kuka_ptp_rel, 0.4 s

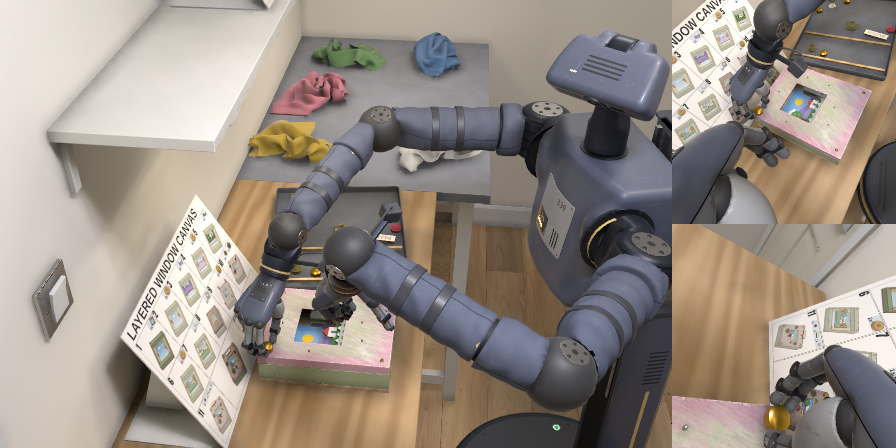R joints 92 12 -110 64 101 -37 0, 664 25 88, 0 0 -100, 65 76 0, 21, tips 14 29 124, 24 64 126, 6 65 125, -10 43 56, -22 42 51. L joints 101 50 -81 86 118 -91 -2, 502 211 306, -45 0 -90, -57 77 29, 77, tips 15 -1 124, 24 -92 126, 6 -93 125, -10 -40 66, -21 -39 60. Torso joints 659. Base. Camera 653 1139 1165, -9 -81 -59, -99 13 -2

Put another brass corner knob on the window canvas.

R: PTP_REL {A1 -0.03, A2 -0.04, A3 0.02, A4 -0.08, A5 0.03, A6 -0.02, A7 -0.06}
R: GRIP(31.9)
R: SET_thumb({thumb_x 0.7, thumb_y -4.8, thumb_z 0.1})
R: SET_index({index_x 0.3, index_y 5.4, index_z 0.0})
R: SET_middle({middle_x 0.0, middle_y 3.3, middle_z 0.1})
R: SET_ring({ring_x 0.3, ring_y -2.1, ring_z 4.1})
R: SET_little({little_x -0.1, little_y -1.1, little_z 4.0})
L: PTP_REL {A1 -0.02, A2 -0.02, A3 -0.01, A4 -0.06, A5 0.00, A6 -0.01, A7 -0.04}
L: GRIP(77.4)
